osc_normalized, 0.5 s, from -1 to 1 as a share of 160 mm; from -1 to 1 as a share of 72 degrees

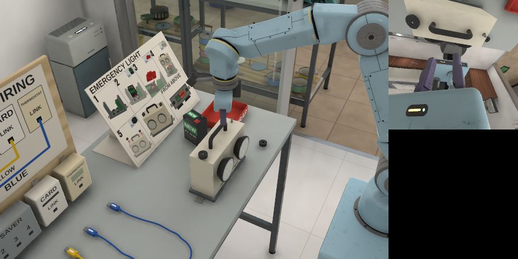R 523 100 250, 0 0 -100, 39 -92 0, 34. Camera 115 893 928, 42 -65 -64, -86 -51 -4

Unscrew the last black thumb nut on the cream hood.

[0.110, 0.451, -0.215, 0.005, 0.002, -0.003, 0.04]
